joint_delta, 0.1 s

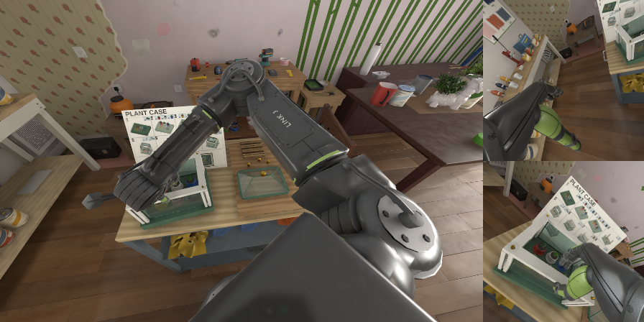R joints 102 13 -113 113 58 -89 126, 452 -31 171, 6 -3 -100, 93 -36 7, 36, tips 15 21 124, 23 72 125, 6 72 125, -10 41 63, -21 39 57. L joints 69 124 -49 132 105 -63 15, 279 426 344, 0 0 -100, -100 0 0, 96, tips 15 12 123, 21 -106 124, 4 -106 125, -13 -107 122, -28 -104 102. Torso joints 458. Base. Head -39 48. Camera 83 -47 626, 53 -42 -74, -63 -78 0

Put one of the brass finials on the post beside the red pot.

R538561509510511545413501t500500500i500500500m500501500r500499503l501500502 L499499503500500499502500
